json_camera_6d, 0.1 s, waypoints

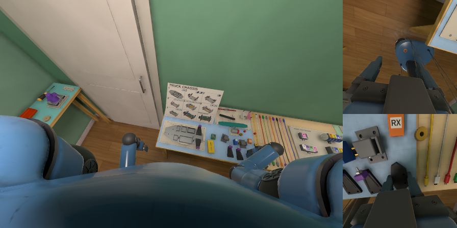R 593 311 849, 0 50 87, 99 12 -7, 40. L -224 247 806, 0 49 87, 99 9 -5, 94. Base. Camera 1727, 0 -50 -87
{"right": {"position": [0.593, 0.311, 0.849], "rotation": [0.139, -0.860, 0.490, 0.990, 0.122, -0.068], "gripper": 0.040}, "left": {"position": [-0.224, 0.247, 0.806], "rotation": [0.109, -0.864, 0.492, 0.994, 0.095, -0.054], "gripper": 0.094}, "base": [0.000, 0.000, 0.000]}

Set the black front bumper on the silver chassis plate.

{"right": {"position": [0.593, 0.306, 0.841], "rotation": [0.145, -0.860, 0.489, 0.989, 0.126, -0.072], "gripper": 0.030}, "left": {"position": [-0.223, 0.247, 0.806], "rotation": [0.109, -0.864, 0.491, 0.994, 0.095, -0.054], "gripper": 0.094}, "base": [0.000, 0.000, 0.000]}
